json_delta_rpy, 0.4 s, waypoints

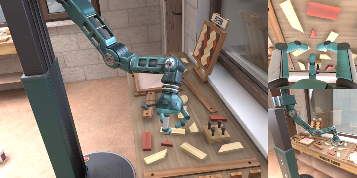R 440 -351 880, 3 0 -100, 45 89 1, 28, tips 0 -22 136, 19 11 137, -19 11 136. Base. Camera 321 -1093 1479, -1 88 -48, 99 -4 -10

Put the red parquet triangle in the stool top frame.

{"arm": {"position": {"x": -16.8, "y": 2.2, "z": -46.5}, "rotation": {"roll": 0.0, "pitch": 1.4, "yaw": 8.5}, "thumb": {"thumb_x": 0.0, "thumb_y": 0.2, "thumb_z": 0.0}, "index": {"index_x": -0.1, "index_y": -0.1, "index_z": 0.1}, "middle": {"middle_x": -0.8, "middle_y": -0.1, "middle_z": 0.5}}}
